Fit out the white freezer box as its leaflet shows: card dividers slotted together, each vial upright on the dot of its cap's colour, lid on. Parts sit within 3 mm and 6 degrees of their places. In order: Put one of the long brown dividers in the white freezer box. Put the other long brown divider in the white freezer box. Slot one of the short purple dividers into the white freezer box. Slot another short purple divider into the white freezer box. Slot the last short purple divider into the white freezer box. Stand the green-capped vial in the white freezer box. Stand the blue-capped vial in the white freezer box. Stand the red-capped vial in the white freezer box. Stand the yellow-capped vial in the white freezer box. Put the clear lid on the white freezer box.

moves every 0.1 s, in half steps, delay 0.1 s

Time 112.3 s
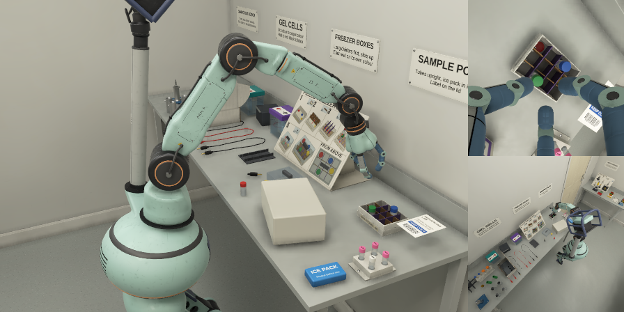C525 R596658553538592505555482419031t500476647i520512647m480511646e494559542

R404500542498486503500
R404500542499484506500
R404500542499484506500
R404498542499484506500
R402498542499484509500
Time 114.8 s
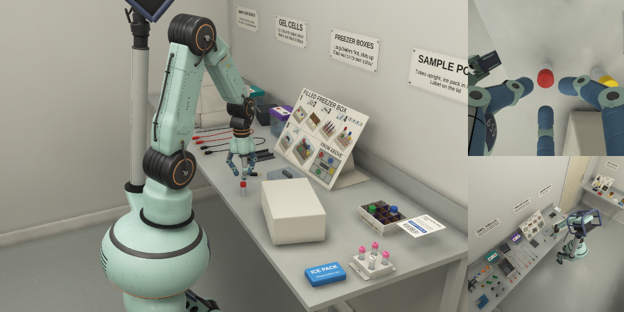C525 R502680593500600500593500463031t500476647i520512647m480511646e470550549

R502526497
R501530498
R498526499
R498524499
R500520500
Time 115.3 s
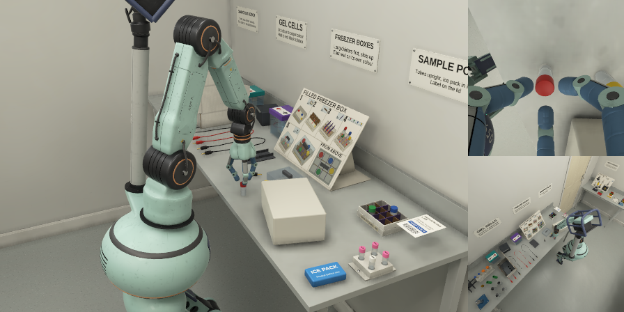C525 R502686593500600500593500463031t500476647i520512647m480511646e474552554

R502512501
R500504500
hold
hold
Rt500505500i496497500m504498500
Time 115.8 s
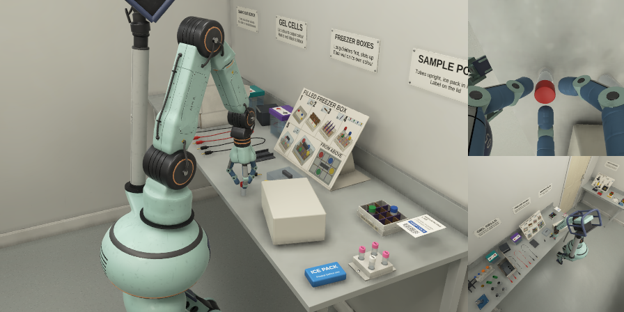C525 R502689593500600500593500463031t500476647i520512647m480511646e475553555

hold
Rt500505500i495497500m504498500
Rt500505500i495498500m504498500
Rt500505500i495498500m504498500
Rt500500499i499500500m502499500
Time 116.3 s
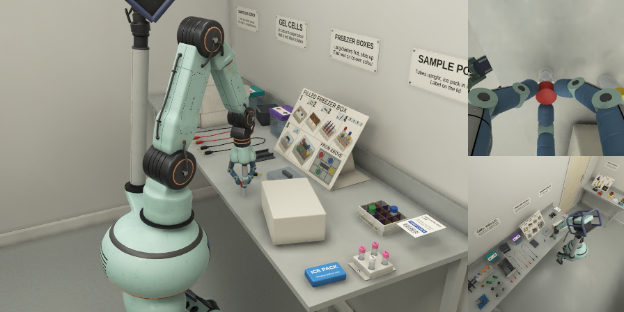C525 R502689593501600500593500463019t500483647i515509648m484509647e475553555

Rt500504498i494496497m505497497
Rt500508496i489493493m510494494
R500498500t500512495i485491491m514492492
R500484500t500508497i490494495m509495496
R503466499500502500500
